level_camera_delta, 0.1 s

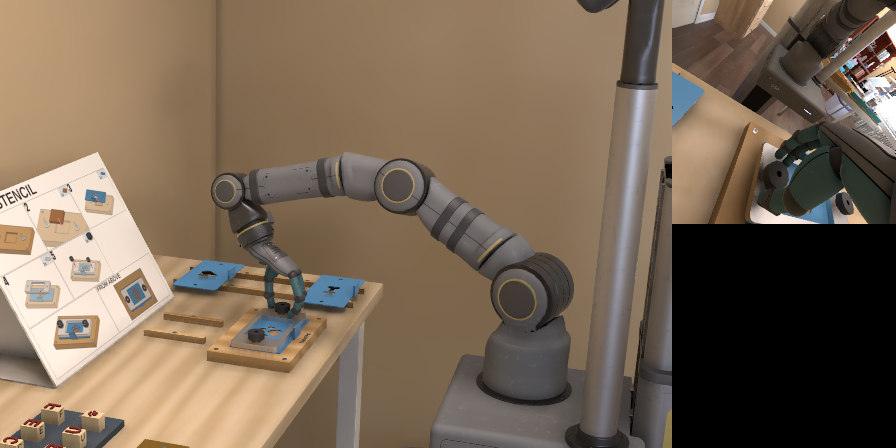R -69 655 1737, 0 100 1, 78 0 -62, 37, tips 13 14 105, 20 64 105, 6 64 106. Base. Camera 1549, 1 28 96, 100 -4 0

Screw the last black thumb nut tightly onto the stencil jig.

R500500500500498500500t500500500i500500500m500499500 B500500500
